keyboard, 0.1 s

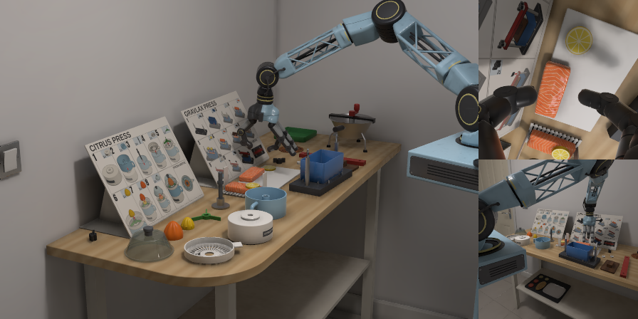R 74 707 2535, -9 99 6, 98 10 -19, 53, tips 0 -39 161, 30 125 157, 0 37 163, -30 125 157. Base. Camera 813, 0 28 96, 100 0 0

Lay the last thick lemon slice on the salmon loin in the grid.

> d9 f4 w12 k1 e1 l1 x1
